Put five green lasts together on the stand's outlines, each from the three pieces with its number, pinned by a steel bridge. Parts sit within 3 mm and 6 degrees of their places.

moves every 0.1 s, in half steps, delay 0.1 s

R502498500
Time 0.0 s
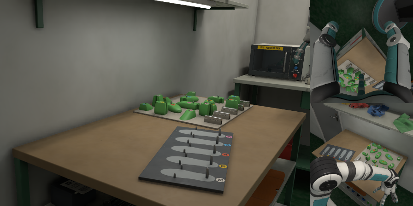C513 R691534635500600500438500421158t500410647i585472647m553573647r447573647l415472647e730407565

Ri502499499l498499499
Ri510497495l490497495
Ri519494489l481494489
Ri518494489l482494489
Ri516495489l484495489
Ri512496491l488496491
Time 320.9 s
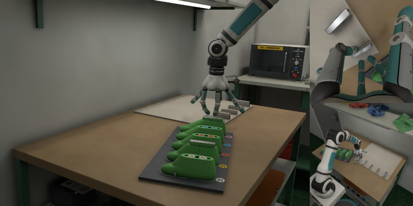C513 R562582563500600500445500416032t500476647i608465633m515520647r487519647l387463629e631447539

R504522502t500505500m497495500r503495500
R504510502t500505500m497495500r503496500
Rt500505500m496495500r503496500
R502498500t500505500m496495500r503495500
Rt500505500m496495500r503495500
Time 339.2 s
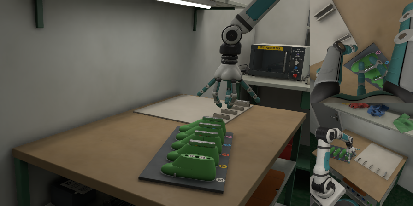C513 R570567547501600501462501408043t500471647i613464629m517524647r483524647l387464629e642434529

R553500609500506500500
R553502609500506500500
R553500609502506500500
R551500609502506500500
R553500609500506500500
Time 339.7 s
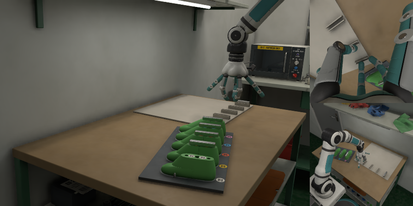C513 R584568578500600501456501410043t500471647i613464629m517524647r483524647l387464629e648434541

R553500609500506500500
R551500609502506500500
R553502607502508500500
R553502607500508500500
R553502609500506500500
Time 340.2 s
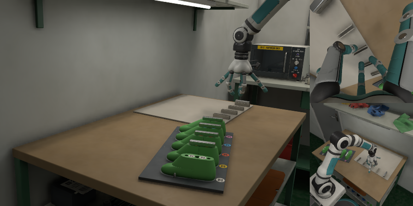C513 R598568608500600500450500413043t500471647i613464629m517524647r483524647l387464629e652437555

R551506607500506500500
R550514603502506500500
R545526589502504500500
R534538566
R521540542
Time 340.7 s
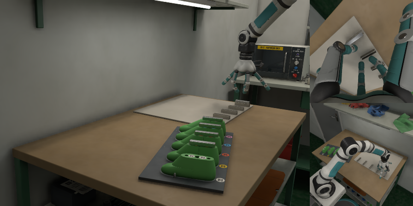C513 R611572637500600500446500416043t500471647i613464629m517524647r483524647l387464629e656447571

R510534519502502500500
R505520505
hold
R500498498
hold
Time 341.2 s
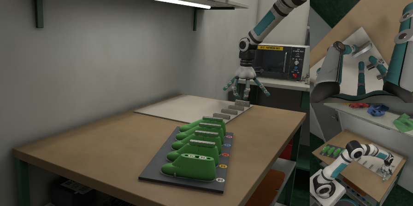C513 R614580643500600500445500417043t500471647i613464629m517524647r483524647l387464629e656452576

hold
hold
hold
R500500496
hold
hold
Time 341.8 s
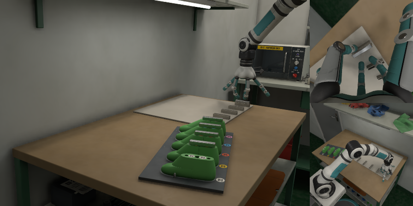C513 R613580643500600500445500417043t500471647i613464629m517524647r483524647l387464629e655452576

hold
R502504498t500503500m498497500r502497500
R502510498500498500500t500505500m497496500r503496500
R502518498t500505500m497496500r503496500
R500522500t500505500m497496500r503496500
R500518500t500505500m497496500r503496500
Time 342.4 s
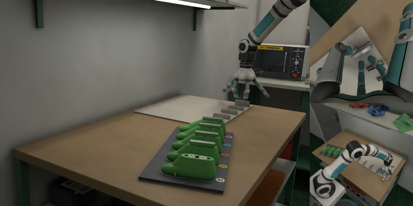C513 R613583643500600500446500416035t500475647i613464629m515521647r485521647l387464629e655454577

R502512500t500505500m497496500r503496500
R502506498t500505500m497496500r503495500
Rt500505500m497496500r503495500
Rt500505500m497495500r503495500
Rt500505500m497495500r504495500
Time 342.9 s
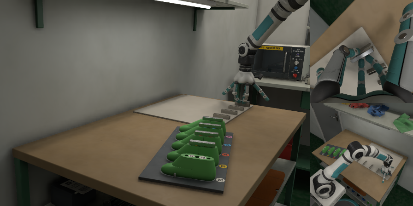C513 R613586643500600500446500416020t500483647i613464629m511515647r489514647l387464629e654456578

Rt500500499m497495500r504495500
Rt500499499r501499499
Rt500506497i499500501m497497497r502496497
R502498500t500512495i495501505m497495495r503494495l503501503
Rt500514493i494502505m496493494r505492494l506502505
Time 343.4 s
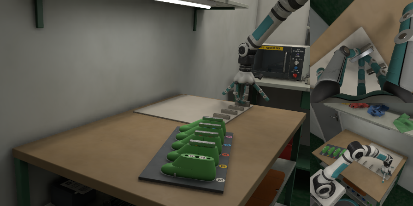C513 R613586643500600500446500416013t500484647i613464629m508511647r492511647l387464629e654456578

Rt500512494i494502505m496492495l506502505
R502494498i494502505r504491495l506502505
R502480498i494502505l506502505
R500462496i494502505r503491496l506502505
R494438485500504500500i494502504l506502504
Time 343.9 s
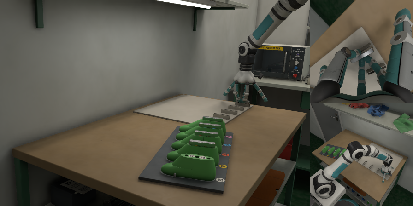C513 R614585643500600500446500416011t500486647i604466637m507511646r493511646l395466636e654455577

R488420467500510500500i497501502m497491496r503490495
R474426437500520500500
R463444410500530500500i498501501l504501503
R458466398498538500500l506502503
R456482396498544500500i497501502l504501502
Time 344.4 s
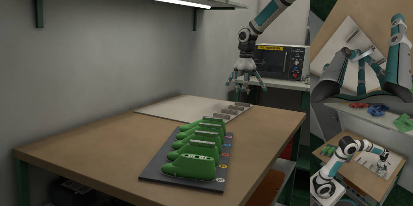C513 R608568630500600501434501425011t500486647i598468641m507511646r493511647l401468641e656442565

R455492394498546500500i497501502m498491495r502490495l501500500
R455496392498546500500l502501501
R457498392500546500500
R457498394500546500500
R457496394498546502500l503501501
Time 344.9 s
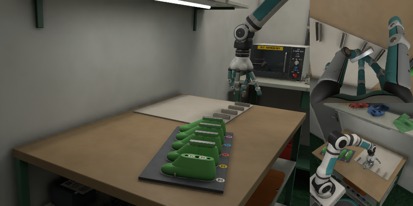C513 R595565600501600501408501460011t500486647i595469643m507511646r492510647l407470644e653434550

R455496394498548502500
R456496396498548500500
R458498396498546500500
R457498394498546502500
R457496394498546502500t500512493m499491496r502490495l501500500
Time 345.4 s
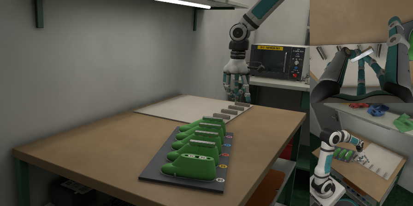C513 R583565571500600501400500504011t500486647i594470643m507511646r492510647l410471645e649432538

R458496396498546502500
R456496396498546500500
R456496396498546500500
R458496396498546502500
R458496396498546502500
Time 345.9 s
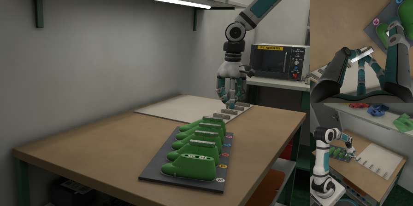C513 R571565541500600501412500547011t500486647i594470643m508511646r492510647l411471645e644432526

R457496394498546500500
R455496394500546500500m500491496r501490495
R458498396500546502500
R458496396498546502500
R458496396498548500500
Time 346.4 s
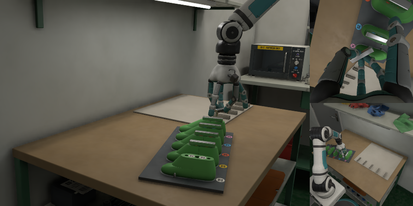C513 R558565511500600501441499580011t500486647i594470643m508511646r493510646l411471645e637437514

R458496396498548502500
R458496396498546502500
R458496396500546500500r500490496
R457496394500546500500
R457496394498546502500
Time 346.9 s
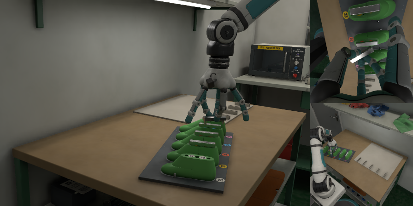C513 R546564482500600501482499598011t500485647i594470643m508510646r492510646l411471645e629446501

R458496396498544502500
R458500396500540502500
R458506398500534502500
R465512411498524502500
R474518433498514500500
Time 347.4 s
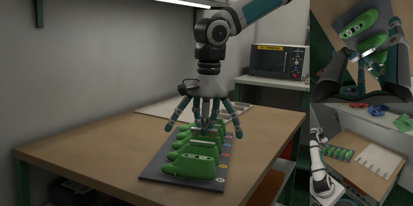C513 R533565452500600502521498598011t500485647i594470643m508510646r492510647l411471645e621463487

R483522460
R494522481
R499510492498500502500
R502500498
Rt500513492m501491496r499490496
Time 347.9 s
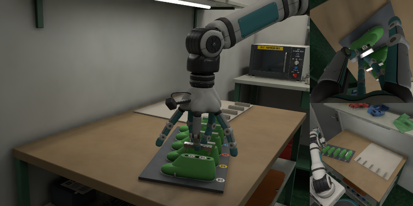C513 R529571441501600501528499596011t500485647i594470643m508510646r492510647l411471645e617476481

hold
hold
hold
R504496504
R506496503
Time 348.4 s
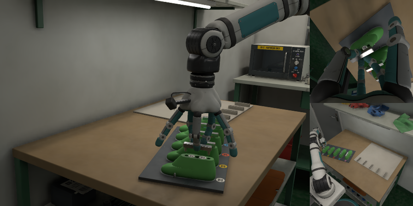C513 R529571441500600501528499596011t500485647i594470643m508510646r492510647l411471645e617475481

hold
R504496502
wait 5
R504500500
R504504498m502492497r498490496
R504506500
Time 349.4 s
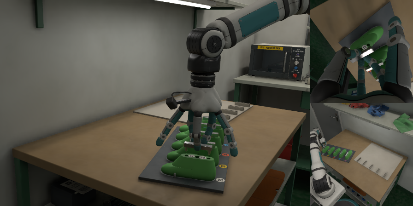C513 R529571441500600501528499596011t500485647i594470643m508510646r492510647l411471645e617475481

R504508502
R502508502
R502508500
R504504500
R504500502
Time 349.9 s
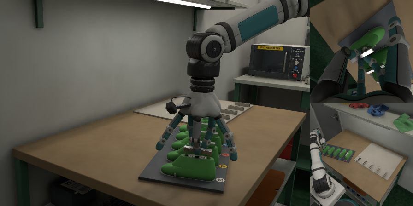C513 R529574441500600501528499596011t500485647i594470643m508510646r492510647l411471645e617477481

hold
hold
hold
R502504500500500498500
R502508502
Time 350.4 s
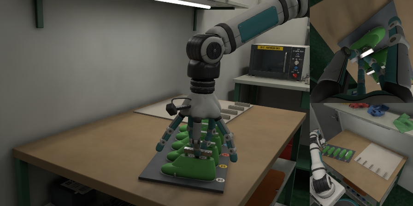C513 R529574441500600501528499596011t500485647i594470643m508510646r492510647l411471645e617477481

R502508502
hold
hold
hold
Rt500511494m500495498r500494497
Rt500504498m501498499r500498499
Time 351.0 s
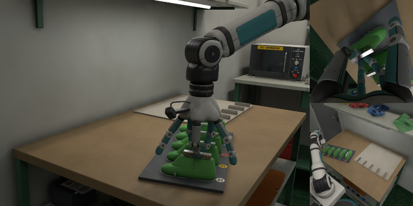C513 R529576441501600501528499596011t500485647i594470643m508510646r492510647l411471645e616479481

R504496502t500499500m501500500r499500500
Rm501500500r499500500
Rt500499500m501500500r499500500
Rm501501500r499501500
Rt500498499i502499499m502503499r497503499l497499499
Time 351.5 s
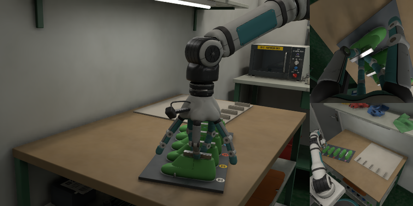C513 R529576441501600501528499596015t500483647i594470643m509512647r491512647l411471645e616478481

R504496500t500494499i508497495m504505500r495506500l490497495
Ri509497494r496505500l487496492
Rt500498500i507498495r498504500l487496492
Rt500500501i510497492m501502500l489496492
R502490502t500497500m503504500r498504500l492497494
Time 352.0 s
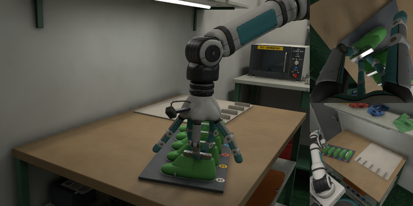C513 R529576441501600501528499596027t500478647i604466637m513517646r487517646l396466636e616478481

R502478502t500493500m504507500r496506500l493498494
R504458502t500490499i504499496m506509500r494508500l495498496
R504440500t500489500i503499497m507509500r493509500l496499497
R504424500t500489500i503499497m507509500r493510500
R504418502t500489500i503499497m507510500r493510500l499500499
